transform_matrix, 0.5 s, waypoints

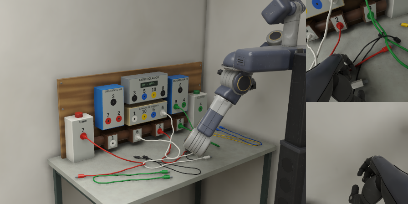R 496 -146 298, 33 -44 -84, 14 -85 50, 13, tips 17 27 106, 17 67 107, 6 43 74, -10 40 66, -21 39 59. L 440 188 8, 14 -33 -93, -91 -41 0, 34, tips 15 -13 112, 16 -81 112, 6 -44 74, -10 -40 66, -21 -39 60. Base. Camera -1180 1073 769, 90 -35 -26, -36 -93 1
right matrix: 0.935 0.136 0.328 0.496 0.279 -0.853 -0.441 -0.146 0.220 0.504 -0.835 0.298; gripper: 0.013; thumb: 0.017 0.027 0.106; index: 0.017 0.067 0.107; middle: 0.006 0.043 0.074; ring: -0.010 0.040 0.066; little: -0.021 0.039 0.059
left matrix: 0.389 -0.910 0.144 0.440 -0.850 -0.415 -0.326 0.188 0.356 0.004 -0.934 0.008; gripper: 0.034; thumb: 0.015 -0.013 0.112; index: 0.016 -0.081 0.112; middle: 0.006 -0.044 0.074; ring: -0.010 -0.040 0.066; little: -0.021 -0.039 0.060
base: 0.000 0.000 0.000

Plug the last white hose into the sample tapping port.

right middle: 0.006 0.044 0.075
left matrix: 0.389 -0.910 0.144 0.440 -0.850 -0.415 -0.325 0.187 0.355 0.004 -0.935 -0.004; gripper: 0.022; thumb: 0.016 -0.022 0.106; index: 0.016 -0.072 0.108
